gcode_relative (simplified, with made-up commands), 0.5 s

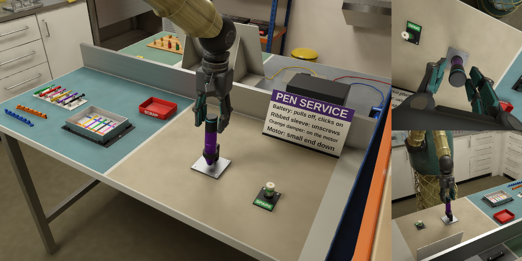R 833 -261 166, -1 1 -100, -10 99 1, 52. Base. Camera 193 -623 632, 69 45 -56, 55 -84 1

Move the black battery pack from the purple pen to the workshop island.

G91 G1 X0.2 Y-0.3 Z-1.1 A0.0 B0.0 C0.0 S22.3
